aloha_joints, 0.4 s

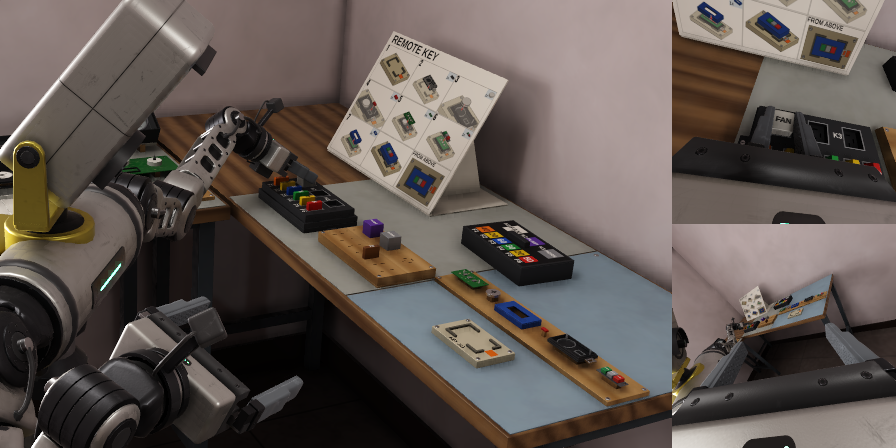R joints 26 48 36 122 -58 89 7, 326 -267 287, 38 91 -15, 83 -41 -37, 110. L joints -5 63 81 44 -126 66 -49, 216 879 56, 67 51 -54, 59 -80 -2, 27. Torso joints 221. Base. Camera 502 -1175 792, -10 92 -37, 99 13 7
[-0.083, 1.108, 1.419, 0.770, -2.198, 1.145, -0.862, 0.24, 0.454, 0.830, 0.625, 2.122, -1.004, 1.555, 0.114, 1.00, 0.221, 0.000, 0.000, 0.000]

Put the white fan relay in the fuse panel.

[-0.056, 1.108, 1.423, 0.767, -2.236, 1.177, -0.851, 0.00, 0.463, 0.838, 0.618, 2.120, -1.003, 1.550, 0.120, 1.00, 0.219, 0.000, 0.000, 0.000]
